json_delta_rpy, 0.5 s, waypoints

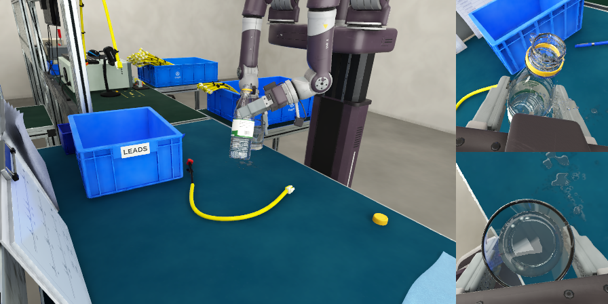R 360 27 52, 18 45 -87, 93 -38 0, 81. L 490 141 172, 75 -48 -46, -65 -65 -38, 57. Camera 1021 817 425, -53 -75 -40, -83 56 3

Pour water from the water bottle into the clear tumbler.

{"right": {"position": {"x": -0.7, "y": -0.6, "z": 1.2}, "rotation": {"roll": 0.1, "pitch": 0.1, "yaw": 0.0}, "grip": 0.75}, "left": {"position": {"x": -0.1, "y": 0.0, "z": 0.4}, "rotation": {"roll": 0.0, "pitch": -0.2, "yaw": 0.0}, "grip": 0.47}}
